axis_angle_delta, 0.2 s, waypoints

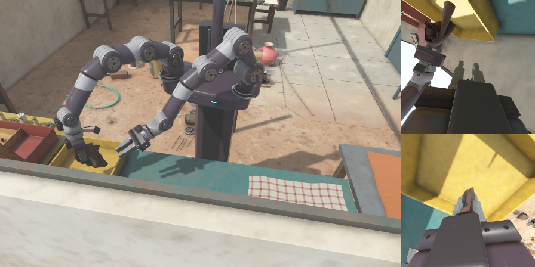R 536 -417 143, 4 0 -100, -62 -78 -3, 19. L 509 -227 218, 66 -61 -43, 59 78 -22, 22. Base. Camera 1115 322 1032, -70 -23 -68, -34 94 3

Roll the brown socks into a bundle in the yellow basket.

right position: -2.4 -3.1 -1.5; rotation: -0.75 0.52 0.42 9.6; gripper: 1.1
left position: 0.9 1.9 -0.4; rotation: 0.67 0.69 0.25 7.9; gripper: 2.6
base: 0.0 0.0 0.0
